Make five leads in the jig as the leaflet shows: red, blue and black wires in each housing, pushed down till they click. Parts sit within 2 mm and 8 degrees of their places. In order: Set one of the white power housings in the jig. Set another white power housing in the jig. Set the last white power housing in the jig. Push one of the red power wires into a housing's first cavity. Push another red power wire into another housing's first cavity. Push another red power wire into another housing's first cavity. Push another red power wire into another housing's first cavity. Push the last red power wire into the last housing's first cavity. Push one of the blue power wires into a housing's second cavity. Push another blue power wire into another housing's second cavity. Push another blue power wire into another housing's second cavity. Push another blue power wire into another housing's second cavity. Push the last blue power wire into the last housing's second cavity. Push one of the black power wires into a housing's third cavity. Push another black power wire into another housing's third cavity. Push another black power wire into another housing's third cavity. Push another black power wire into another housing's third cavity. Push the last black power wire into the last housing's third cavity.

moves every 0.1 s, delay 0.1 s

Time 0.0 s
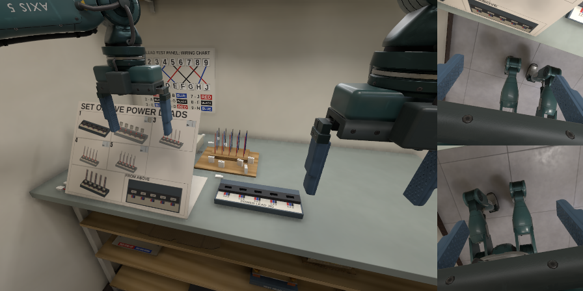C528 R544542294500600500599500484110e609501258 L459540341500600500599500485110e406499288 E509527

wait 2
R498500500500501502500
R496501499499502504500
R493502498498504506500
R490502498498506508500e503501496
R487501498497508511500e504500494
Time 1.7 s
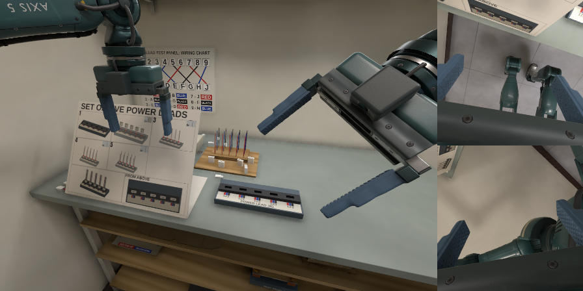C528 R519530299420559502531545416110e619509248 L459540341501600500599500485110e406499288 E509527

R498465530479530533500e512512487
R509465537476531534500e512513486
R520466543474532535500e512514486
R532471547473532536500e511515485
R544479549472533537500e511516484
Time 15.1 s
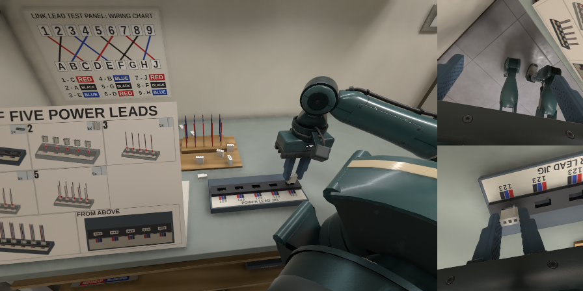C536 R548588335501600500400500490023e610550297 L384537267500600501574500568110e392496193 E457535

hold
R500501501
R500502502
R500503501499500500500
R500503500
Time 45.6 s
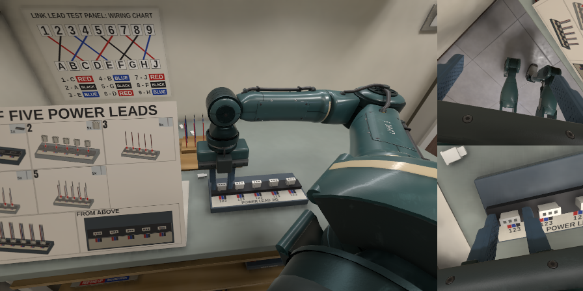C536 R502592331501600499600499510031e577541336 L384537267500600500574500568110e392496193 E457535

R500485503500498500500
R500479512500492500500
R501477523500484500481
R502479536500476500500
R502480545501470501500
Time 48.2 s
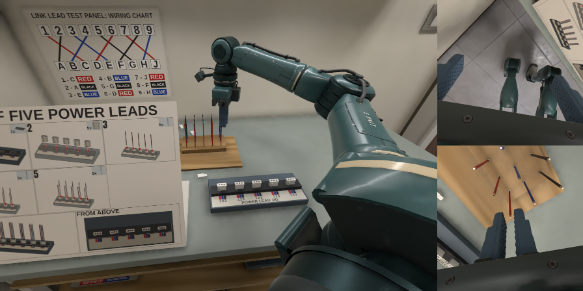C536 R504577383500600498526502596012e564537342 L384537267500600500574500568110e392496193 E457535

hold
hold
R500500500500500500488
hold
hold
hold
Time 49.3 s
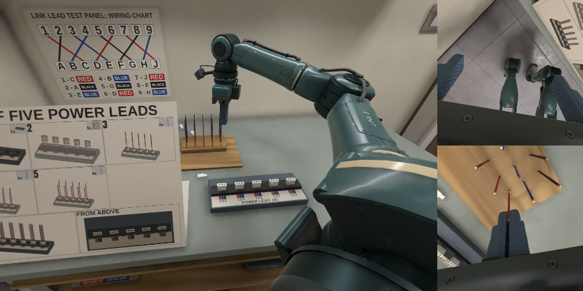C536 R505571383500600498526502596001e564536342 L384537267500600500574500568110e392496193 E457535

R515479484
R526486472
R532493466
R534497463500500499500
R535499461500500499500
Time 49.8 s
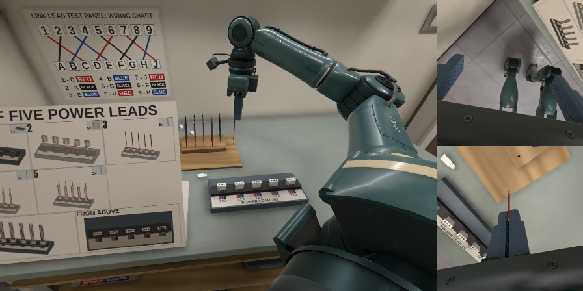C536 R520564366500600499526501597001e579537335 L384537267500600500574500568110e392496193 E457535

R534499463
R526499472500500500500
R516500482
R511500487
R511500488
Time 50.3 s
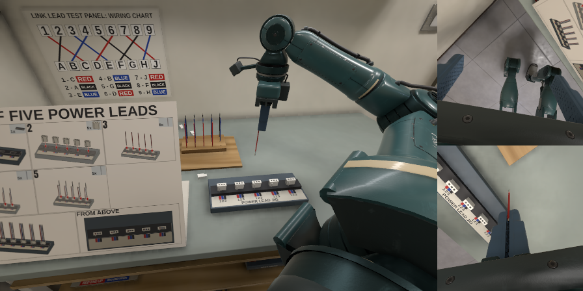C536 R530564355500600499526501596001e591540325 L384537267500600500574500568110e392496193 E457535

R511500488
R512500487
R519499479500500499500e519499479 Le500500499
R528499470
R530500467
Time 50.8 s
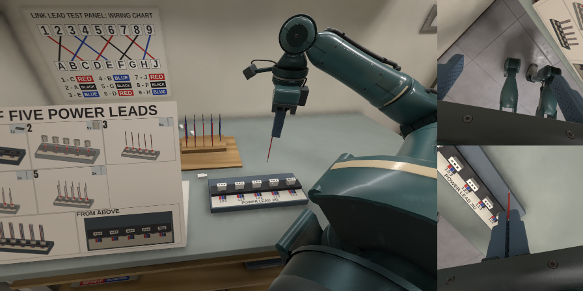C536 R540564345501600499526500596001e600541315 L384537267500600500574500568110e392496193 E457535

R525501472e524494462
R516504482500500500500e517492470
R509506490e511493479
R504504495
hold
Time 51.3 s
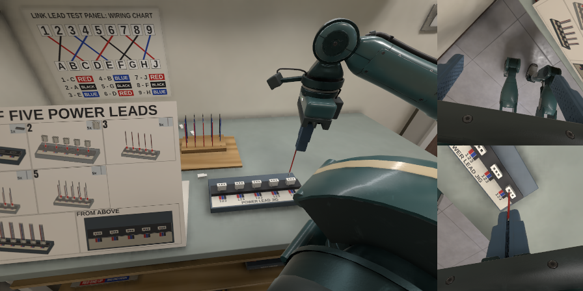C536 R548565335501600500526500596001e608538301 L384537267500600500574500568110e392496193 E457535

hold
R501503500
R501505500e503496494
R501507500e502492493
R500508500e502494494
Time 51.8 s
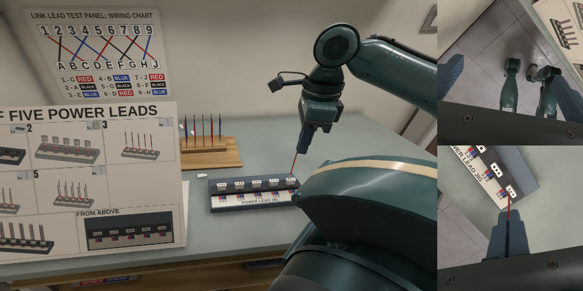C536 R548567335501600500526500596001e609536299 L384537267500600501574500568110e392496193 E457535

R500510500e501493494
R500512500e502493493
R500512500e502492493
R500512500e501494495
Re501498497
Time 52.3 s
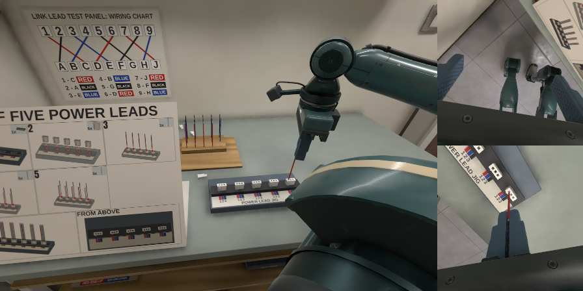C535 R548572335501600500526500596001e610533296 L384537267500600501574499568110e392496193 E457535

hold
R500501501
R500496500
R500496500
R500497500
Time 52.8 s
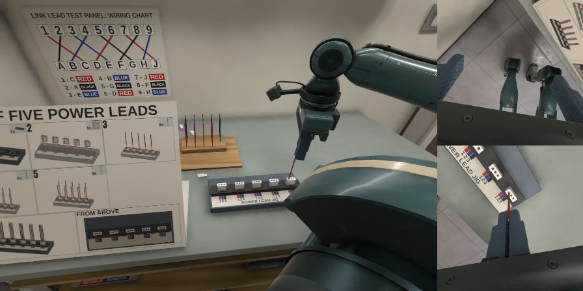C536 R548570335501600500526500596001e610533297 L384537267500600500574500568110e392496193 E457535

hold
hold
R500503500
R500505500500500500511
R500504500
hold
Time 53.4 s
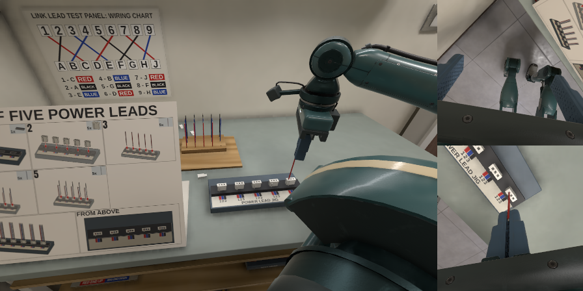C536 R548571335501600500526500596001e610533296 L384537267500600501574500568110e392496193 E457535

hold
hold
hold
hold
hold
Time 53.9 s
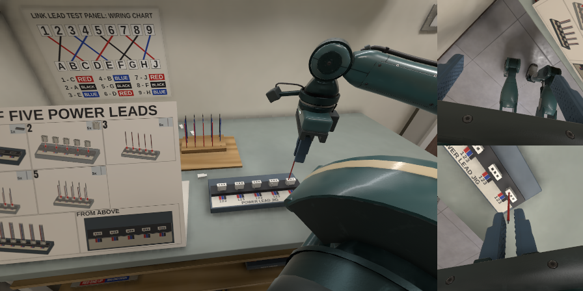C536 R548572335501600500526500596012e610533296 L384537267500600500574500568110e392496193 E457535

R500498500
R500491500e499494500
R500482501e498490501
R498473502e496486504
R493469506e492484512
R481477517e484485527
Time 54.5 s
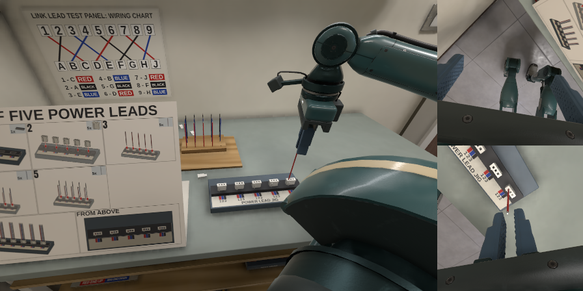C536 R547562336501600500526500596012e608527299 L384537267500600500574500568110e392496193 E457535

R471489526e478489537
R473499523e481497532
R482502516
R487502512501500501500
R487503512
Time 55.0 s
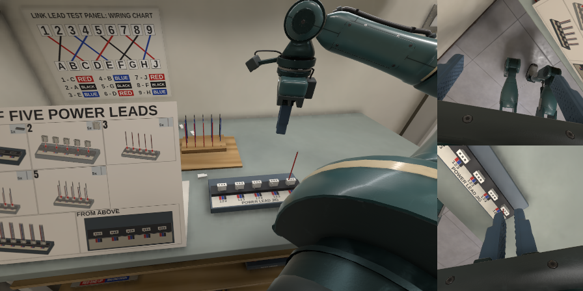C536 R536559346501600499526500596012e599527315 L384537267500600501574500568110e392496193 E457535

R487503512e487516520
R487503512e489499512
R485503514e490474503
R480503517
R477504519
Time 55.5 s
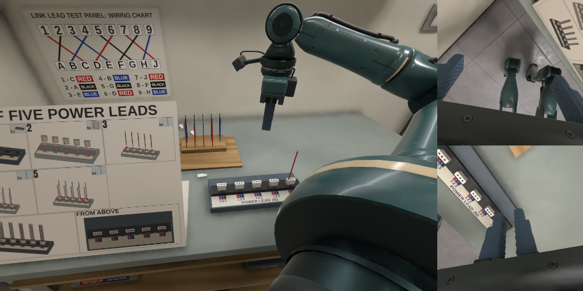C536 R528560354501600500526500596012e592521320 L384537267500600501574500568110e392496193 E457535

R475505522
R469506528
R462508534500500501500
R459509536
R460509535
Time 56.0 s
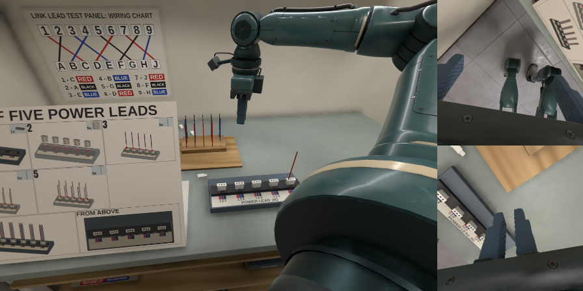C536 R512564368501600499526500596012e571504328 L384537267500600501574500568110e392496193 E457535

R466510531501500501500
R473510525
R484510515501500501500
R492509508
hold
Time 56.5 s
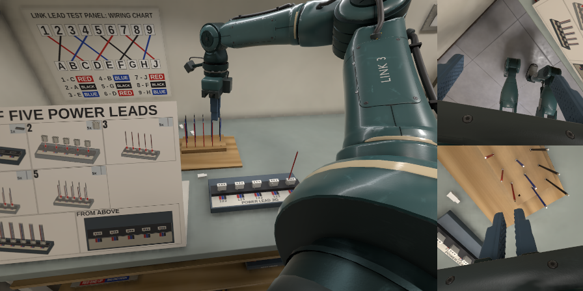C536 R497569381500600500526500597012e555504334 L384537267500600500574500568110e392496193 E457535

hold
R500500500
hold
hold
R501502502499500500500
R501505504497500500500
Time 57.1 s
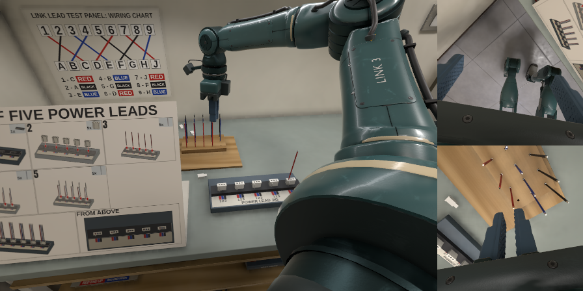C536 R497570382500600500526500596012e555504334 L384537267500600501574500568110e392496193 E457535

R501511503
R500515501
R500515500
R500512500
R500507500
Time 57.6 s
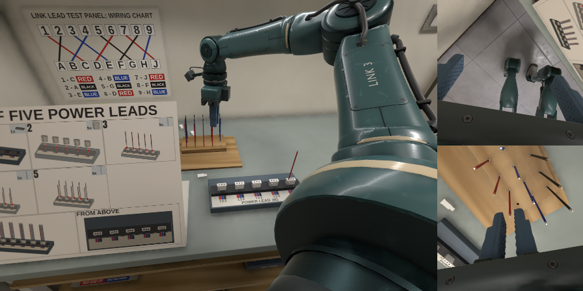C536 R497576383500600498526502596012e554507336 L384537267500600501574500568110e392496193 E457535

hold
hold
R500500499500500500488
hold
hold
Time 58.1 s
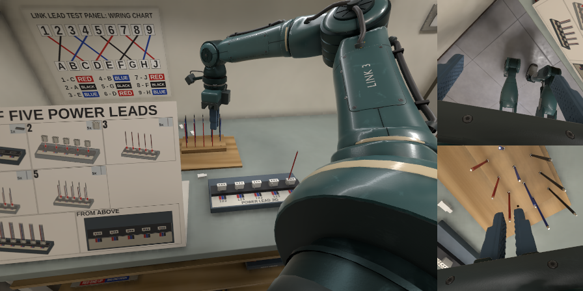C536 R497578382500600498526502596004e554507336 L384537267500600500574500568110e392496193 E457535

hold
R500498501
R500490501
R500482500
R500473500
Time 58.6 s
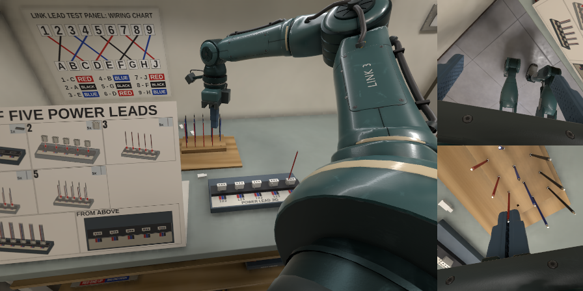C536 R497574383500600498526502596001e554506335 L384537267500600500574500568110e392496193 E457535

R502469498
R509473489
R518482478500500499500
R528492469
R532498462
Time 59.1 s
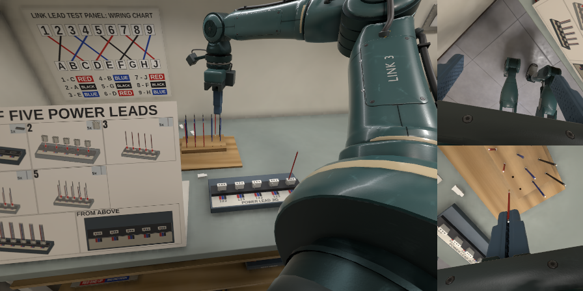C536 R504562374500600498526502596001e565503330 L384537267500600500574499568110e392496193 E457535

R534501459501500500500
R534502459e548521482
R534502459e544531484
R532502461499500499500e538548491
R523502471e524548498
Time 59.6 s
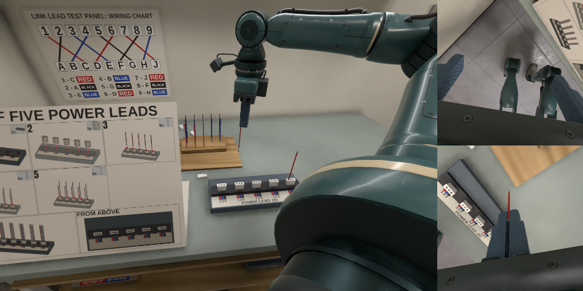C535 R521562354499600500526500597001e590519322 L384537267500600501574499568110e392496193 E457535

R515502482
R511501487
R509501488500499498500e508497491
R510501488500500499500e514465474
R512500486e516467470
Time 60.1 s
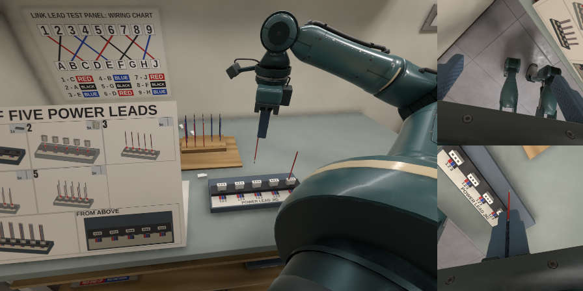C536 R528563344501600500526500597001e596525317 L384537267500600500574500568110e392496193 E457535

R515503483e516476468
R519505478e516480464
R517505480
R510506487
R504505494
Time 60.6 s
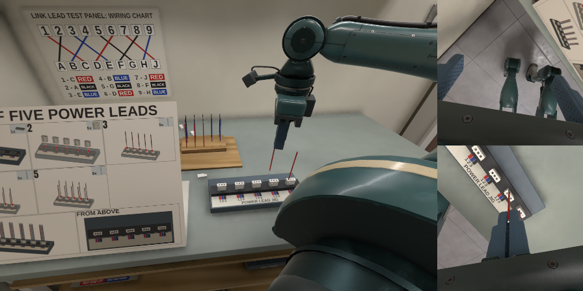C535 R536565335500600500526500597001e603516302 L384537267500600501574499568110e392496193 E457535

R502502498
hold
hold
R500502501
R500504501
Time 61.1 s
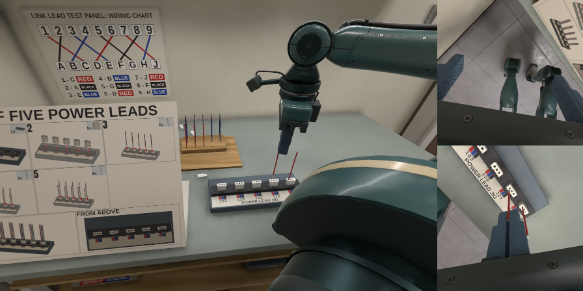C536 R537566334501600499526501597001e603516301 L384537267500600500574500568110e392496193 E457535

R500506501500500499500
R499507500
R499510500
R500512500
R500513500
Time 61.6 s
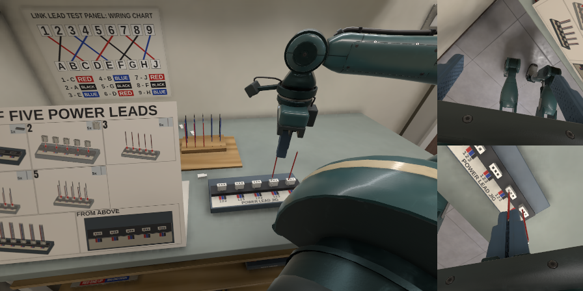C535 R537570334502600499526500596001e603516301 L384537267500600501574500568110e392496193 E457535

R500511500
R500509500
R500505500
R500500500500500500500
R500496500
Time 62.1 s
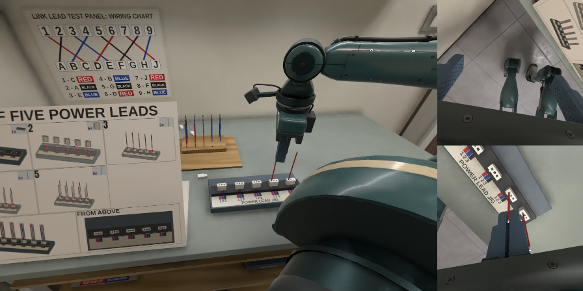C535 R537572334501600500526500597001e603516301 L384537267500600501574499568110e392496193 E457535

R500495500
hold
hold
hold
R500503500
R500506500500500500511
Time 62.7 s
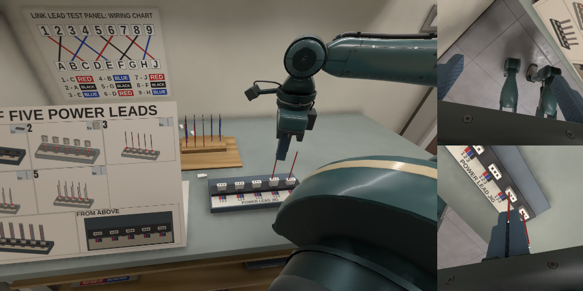C536 R536570334501600500526500596001e603516301 L384537267500600501574500568110e392496193 E457535

hold
hold
hold
R500499500
R500492500
R500483501
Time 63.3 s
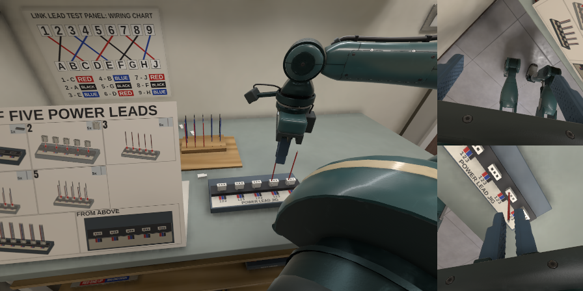C536 R537571334501600500526500597012e603516301 L384537267500600500574500568110e392496193 E457535

R498473502
R495469505
R486478513
R478489521
R475498526e478495529
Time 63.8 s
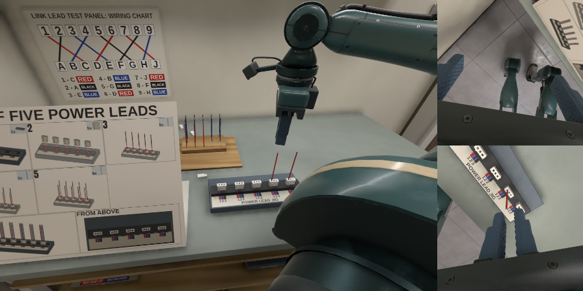C535 R532559339501600500526500596012e598518311 L384537267500600501574500568110e392496193 E457535

R474502527500500501500e475475516
R472504527501500501500e472466510
R469506530e466469513
R464508534501500501500e460474518
R462508537e456479520
